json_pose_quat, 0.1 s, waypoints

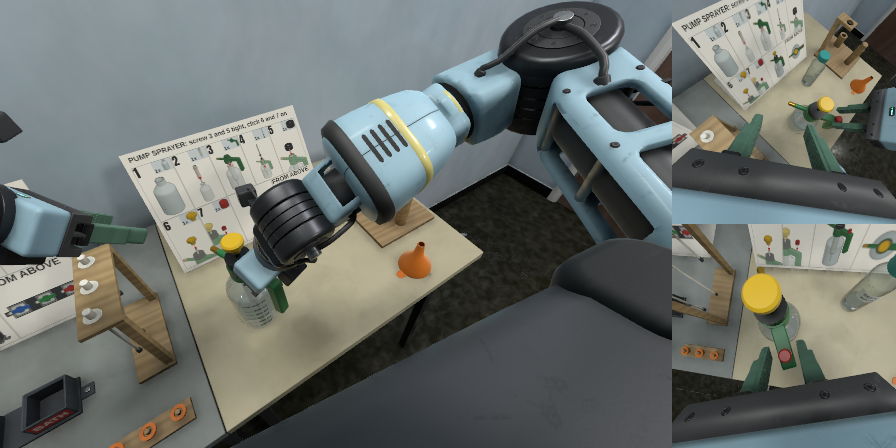R 444 -35 966, 39 21 -90, 49 -87 1, 35. L 508 130 1088, 41 -47 -78, -74 -67 2, 58. Base. Head -24 47. Camera 146 -33 1384, 62 -28 -74, -41 -91 0
{"right": {"position": [0.444, -0.035, 0.966], "rotation": [0.051, -0.942, -0.246, -0.222], "gripper": 0.035}, "left": {"position": [0.508, 0.130, 1.088], "rotation": [0.142, 0.864, -0.379, 0.301], "gripper": 0.058}, "base": [0.000, 0.000, 0.000], "head": [-0.422, 0.828]}

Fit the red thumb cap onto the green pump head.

{"right": {"rotation": [0.049, -0.942, -0.246, -0.222], "gripper": 0.036}, "left": {"position": [0.508, 0.130, 1.089]}, "base": [0.000, 0.001, 0.000], "head": [-0.406, 0.829]}
